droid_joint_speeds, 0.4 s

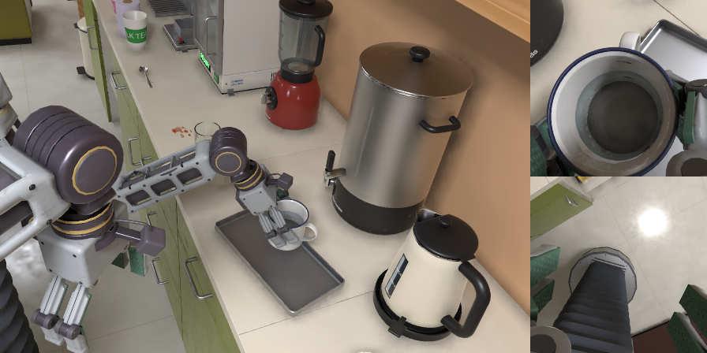R joints 103 23 -86 96 -78 98 -105, 508 12 343, 0 0 -100, 0 -100 0, 112. L joints 13 3 24 107 0 -85 -4, 603 491 85, 53 20 -82, 35 -94 0, 83. Torso joints 466. Camera 797 -277 873, -24 73 -64, 93 37 8

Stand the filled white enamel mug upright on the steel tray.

[0.00, 0.00, 0.00, -0.01, 0.00, 0.00, 0.00, 0.00, -0.07, -0.05, -0.05, 0.07, -0.03, 0.01, 0.02, 0.34, 0.000]
